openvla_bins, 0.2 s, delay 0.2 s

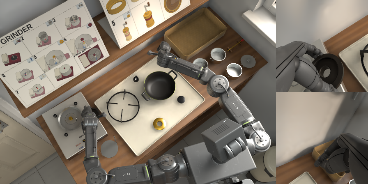R 118 -244 1570, -26 8 96, 42 -89 19, 0, tips 8 45 99, 16 34 102, 5 37 56, -8 34 50, -17 34 45. L -256 126 1560, 18 26 95, 61 72 -31, 73, tips 13 3 105, 20 -82 105, 5 -83 105, -9 -36 47, -18 -35 43. Base. Camera 1629, -1 -38 -92

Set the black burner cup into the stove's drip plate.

128 128 128 128 128 128 0 128 128 128 128 128 128 128 128 128 128 128 128 128 128 128 93 130 126 128 121 113 185 128 128 128 128 128 128 128 128 128 128 128 128 128 128 128 128 128 128
